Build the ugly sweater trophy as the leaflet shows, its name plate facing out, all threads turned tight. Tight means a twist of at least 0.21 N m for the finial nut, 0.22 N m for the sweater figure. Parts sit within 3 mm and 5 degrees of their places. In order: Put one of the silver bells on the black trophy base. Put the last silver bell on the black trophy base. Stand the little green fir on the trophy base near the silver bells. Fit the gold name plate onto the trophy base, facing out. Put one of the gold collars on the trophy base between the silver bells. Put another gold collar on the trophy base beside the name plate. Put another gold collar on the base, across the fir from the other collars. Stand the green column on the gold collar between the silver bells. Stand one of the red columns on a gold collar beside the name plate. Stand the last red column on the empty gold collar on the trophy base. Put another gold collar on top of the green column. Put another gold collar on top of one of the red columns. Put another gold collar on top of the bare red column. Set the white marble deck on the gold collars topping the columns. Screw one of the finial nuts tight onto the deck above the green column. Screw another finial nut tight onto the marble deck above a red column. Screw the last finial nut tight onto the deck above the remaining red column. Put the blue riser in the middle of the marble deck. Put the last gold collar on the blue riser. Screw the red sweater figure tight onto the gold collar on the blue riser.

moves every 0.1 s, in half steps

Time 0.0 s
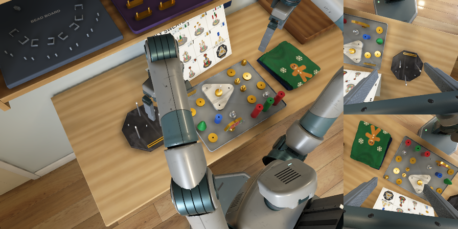C565 R593683415500600500438500421128e656657375 L494684347500600500438500421128e513648271

R500498497 L501498496
L509510491e492498487
L521530481e477492464
L536554467e459490440
L550572457e444494426
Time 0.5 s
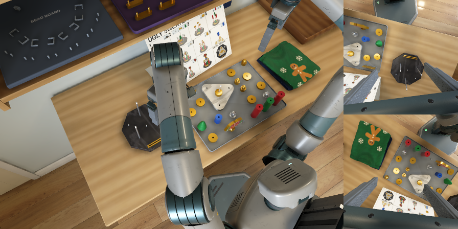C565 R593683415500600500438500421128e656657375 L498690344500600500438499421128e510647265

L559582451e436502428
L563588449e443504435
L563590449e446508445
L562588451e462506453
L554576455
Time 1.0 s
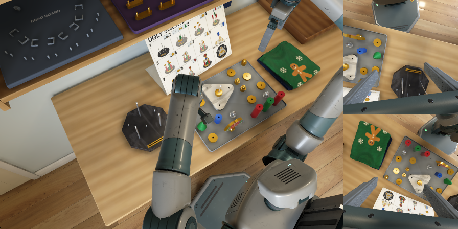C565 R593683415500600500438500421128e656657375 L509708335499600500438500421128e499647251

L545562461
L531540473e482506487
L516522484
hold
hold
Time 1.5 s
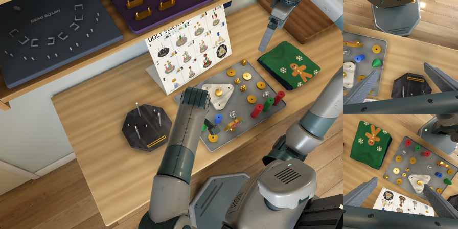C565 R593683415500600500438500421128e656657375 L516717330500600500438500421128e496648247

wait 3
L501498496
hold
hold
L501498496
hold
hold
B499501499
B496510492
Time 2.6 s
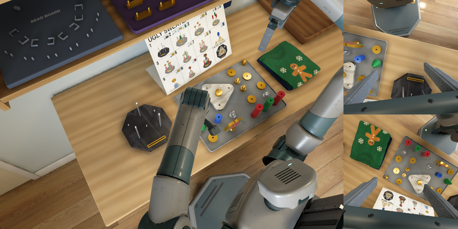C565 R594683415500600500438500421128e656657375 L516716330500600500438500421128e496648247

B491524481
B486539469
B483547463
B482549461
B484544465
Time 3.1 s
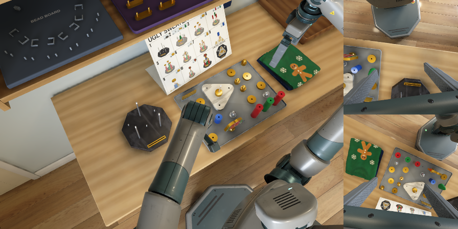C565 R603682393500600500430500429128e661656347 L516716317500600500430500429128e487648238

B489533473
B494517485
R502502504 B501509491
B507516483
L501498498 B514530468
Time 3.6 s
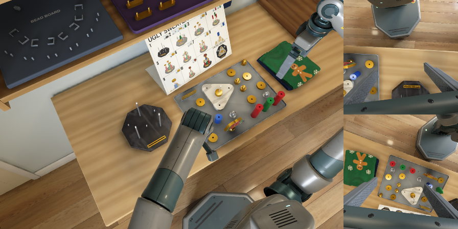C565 R608684384500600499425499434128e661657333 L516716314500600500425499434128e480648236

B517542457
B518545455
B515539461
B510525474
hold
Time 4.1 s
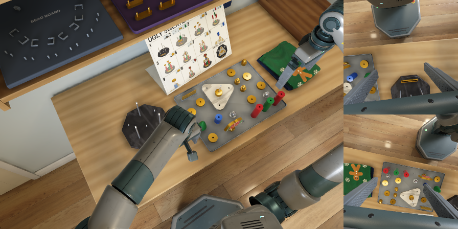C565 R606683371500600500416500445128e654657314 L505716315500600500416500445128e461648244

hold
hold
hold
hold
hold
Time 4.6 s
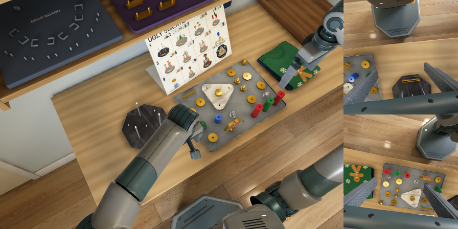C565 R608683372500600500416500445128e654657314 L507716316500600500416500445128e461648244

hold
hold
hold
R500494497 L500494497
R498484496e498486503 L498486496e499488502
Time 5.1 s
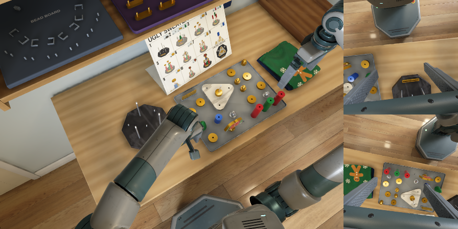C565 R608683372500600500416500445128e654657314 L506716316500600500416500445128e461648244

R498472496e498474503 L500472497e499474502
R498458496e499458502 L500460497e500460503
R500446497e496450502 L500448497e500452503
R500434497e493444503 L500436497e500448503
R500434497e493444503 L500434497e500446503
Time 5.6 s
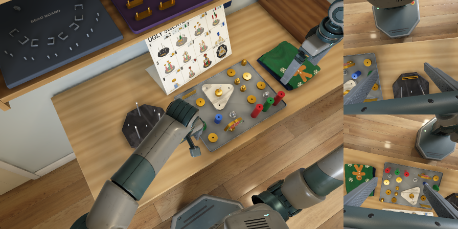C565 R607674372500600500416500446128e653648314 L506707316500600500416500445128e461640244

R500440497e496444502 L500440497e500448503
R500444497e498446503 L500444497e500448503
R500444497e498448503 L500446497e500448503
R500446497e500448503 L500448497e500448503
R498446496e500448503 L498448496e500448503
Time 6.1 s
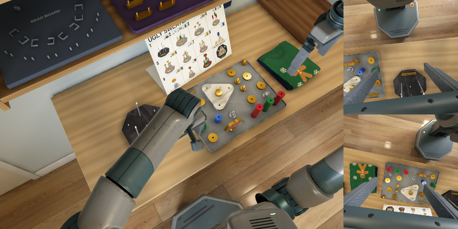C565 R607663372500600500416500445128e653637314 L506696316500600500416500445128e461629244

R498446496e499448502 L500446497e500448503
R500444497e499448502 L500444497e500450503
R500444497e498448503 L500444497e500450503
R500446497e499448502 L500446497e499450504
R500448497e499448502 L500448497e498450503
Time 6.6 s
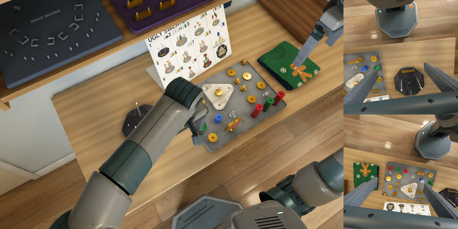C565 R607650372500600500416500445128e653625314 L506684316500600500416500445128e461617244

R501448496e499448502 L500448497e498450503
R499446494e499448502 L498448496e500450503
R499448494e500450503 L498448496e500450503
R498450496e500450503 L500450497e500450503
R500456497e503452502 L500456497e499450504
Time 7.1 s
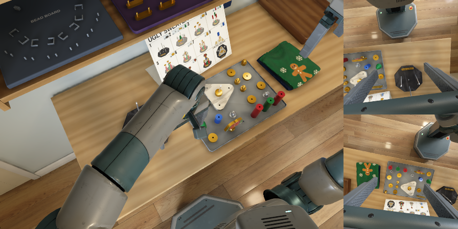C565 R607640371500600500416500445128e653614314 L506673316500600500416500445128e461606244

R500466497e505458503 L500468497e499456504
R500478497 L500480497
hold
hold
hold
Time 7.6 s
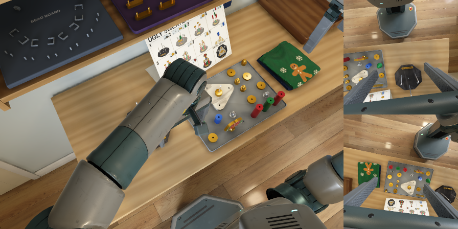C565 R607636372500600500416500445128e654609314 L506669316500600500416500445128e461601244

R501496496
R505498496500502500500
R517502497502504501500
R530508499500508503500
R549516500501512506500e537520492
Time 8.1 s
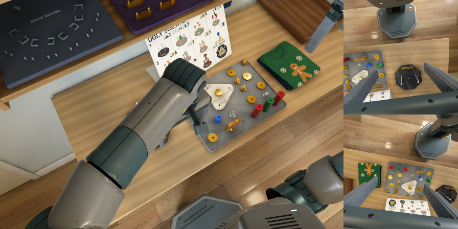C565 R609636372500600500415500447128e656610313 L506669316500600500416500445128e461601244

R562524502500516507500e548526487
R575532501499520509500e558534484
R584542503498522510500e566546486
R591554503498524510500e574556486
R594568502496526512500e578566487
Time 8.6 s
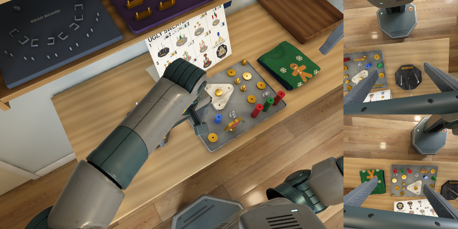C565 R626644373492600499409493460128e669619310 L506669316500600500416500445128e461601244

R591580503494526513500e580576488
R585592504492526514500e578584494
R577602505490524515500e574592499
R564610506490520515500e568598504
R549616507488518514500e562602509
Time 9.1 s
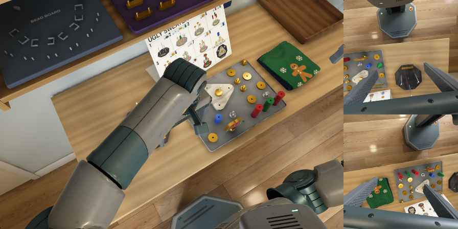C565 R642662374482598496404482477128e686637308 L506669316500600500416500445128e461601244

R533618509488514511500e553604518
R516618509488512511500e544604524
R500616510488508511500e535602530 L498500496
R486610510489506509500e526596533
R476600510490502507500e518590537
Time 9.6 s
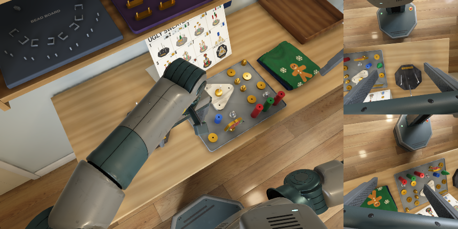C565 R647690377471595489405470489128e696659312 L506669316500600500416500445128e461601244

R468590511491500506500e510582541
R461578510491498506500e504572540
R460568508492498504500e498564540
R461556507495498504500e495556538
R463544503496498502500e494544533
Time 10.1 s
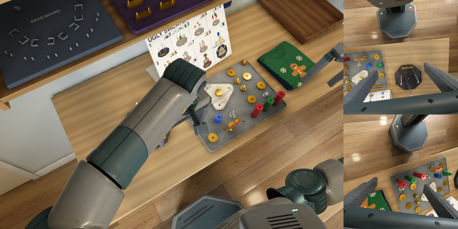C565 R640708380467593483407465490128e697674320 L506669316500600500416500445128e461601244

R469532503e494534525
R477522501499498502500
R486512500
R492504497500498500500
hold
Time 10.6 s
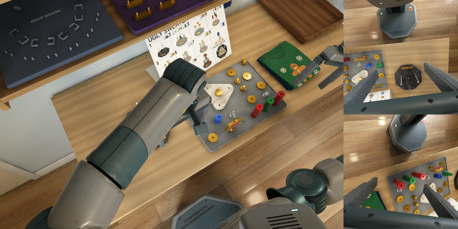C565 R635713381467592481407464490128e696679323 L506669316500600500416500445128e461601244

hold
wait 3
R500496497
R499494494
hold
hold
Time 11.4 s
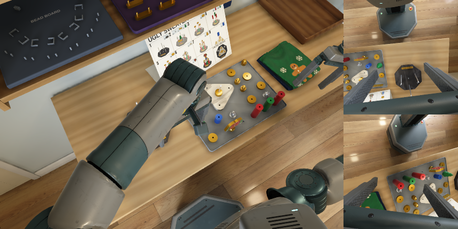C565 R635712380467592481407465489128e696679323 L506669316500600500416500445128e461601244

R500498497
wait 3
R497500498
R492504497
R486512500499498502500e495516514
R476520500e492524521
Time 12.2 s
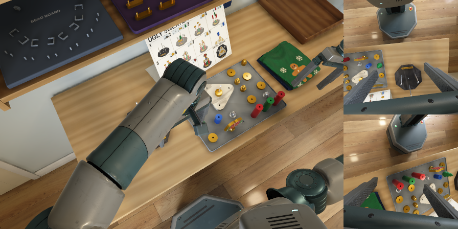C565 R634714380467592480407464489128e696679324 L506669316500600500416500445128e461601244

R466528503497496500500e487532532
R455532505497494500500e485538538
R443536504497492500500e479542547
R433538504498490499500e474540550
R424540503498490499500e468536556
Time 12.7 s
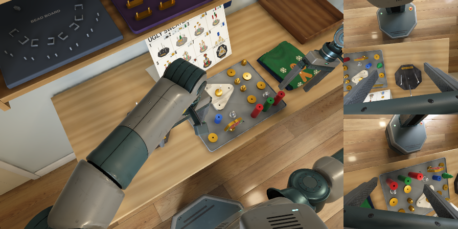C565 R623722382468592477408464485128e692687332 L506669316500600500416500445128e461600244

R414540503500488497500
R405536499502486497500
R399534497503484495500e449524569 Le504500505
R396528495505484493500e443518570
R391520494509482491500e435504574 Le502500504
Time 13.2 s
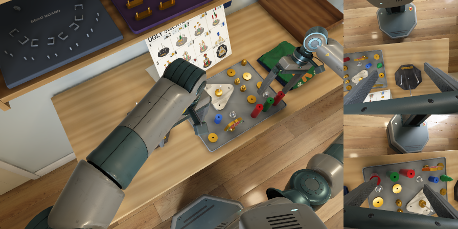C565 R603730382473593475409467475128e683693345 L506669316500600500416500445128e461601244

R386516491511480491500e425496575
R398508489512482489500e428486567
R404502486514484488500e430476561
R412498487516484487500e431468556
R420494485518484488500e434460549
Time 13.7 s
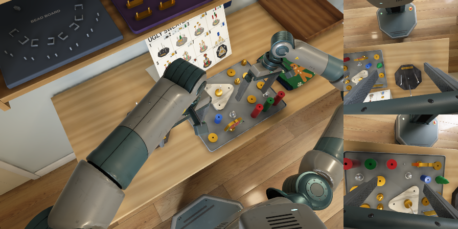C565 R582732380485597482411479460128e668690360 L506669316500600500416500445128e461601244

R429492486518484488500e436456543
R439490486518486488500e440456536
R448490488518488488500e445452530
R456488489515490489500e448454525
R467488491514492490500e458456517
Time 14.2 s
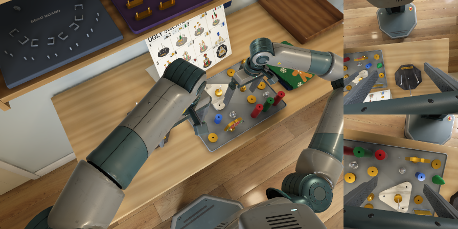C565 R570730378496600493414493450128e655680367 L506669316500600500416500445128e461601244

R474490492513494492500e464464513
R480490493512496494500e471470509
R486492495508496496500e478478507
R491494496505498496500
hold
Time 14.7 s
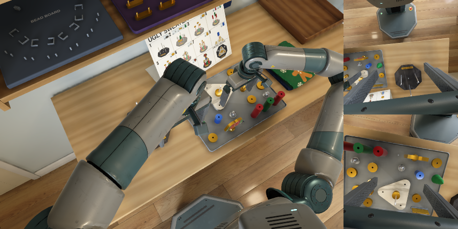C565 R566729378500600500415500447128e650674369 L506669316500600500416500445128e461600244

hold
hold
R501502496500500500460 L496500495
R504522491500506500460 L478504482
R510550483500512500460 L455512466
R515578476502518501460 L428520446
